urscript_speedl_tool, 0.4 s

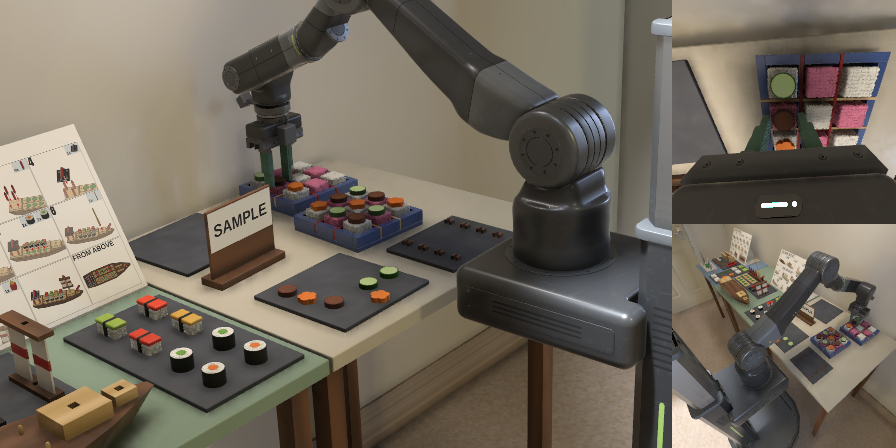R -160 745 2074, 0 100 0, 67 0 74, 38. Base. Camera 800, -2 38 93, 100 6 0

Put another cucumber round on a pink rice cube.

speedl(in_tool([-0.061, 0.032, -0.059, 0.00, -0.01, 0.04]), a=5)
rq_move(223)
set_base([0.000, 0.000, 0.000])
